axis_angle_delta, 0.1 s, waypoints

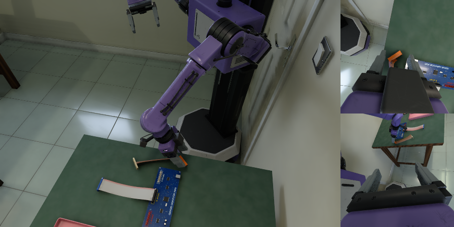R 403 -61 325, 16 78 -60, 92 -35 -20, 94. L 492 410 50, -37 32 -87, 62 78 2, 62. Camera 752 795 805, -32 -59 -74, -88 48 0

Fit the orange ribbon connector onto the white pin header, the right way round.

right position: 0.0 0.0 0.0
left position: 0.3 -0.1 -0.2; rotation: 0.00 0.20 0.98 29.5
